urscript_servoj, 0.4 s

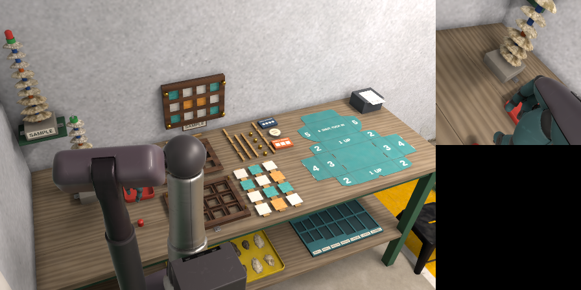R joints 24 11 22 121 50 27 -66, 469 69 126, -7 16 -98, 91 41 0, 21, tips 15 22 125, 15 71 126, 7 44 74, -10 40 66, -22 39 60. Torso joints 621. Base. Camera -525 163 1152, 71 -30 -64, -38 -92 1
servoj([0.4210, 0.1978, 0.3765, 2.1149, 0.8685, 0.4642, -1.1481])
rq_move(200)
set_thumb([0.015, 0.022, 0.125])
set_index([0.015, 0.071, 0.126])
set_middle([0.007, 0.044, 0.074])
set_ring([-0.010, 0.040, 0.066])
set_little([-0.022, 0.039, 0.060])
set_torso([0.621])
set_base([0.000, 0.000, 0.0000])

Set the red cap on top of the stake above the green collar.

servoj([0.5681, 0.3462, 0.4984, 2.2462, 1.1903, 0.3466, -1.6735])
set_index([0.015, 0.072, 0.126])
set_middle([0.007, 0.044, 0.073])
set_little([-0.021, 0.039, 0.060])
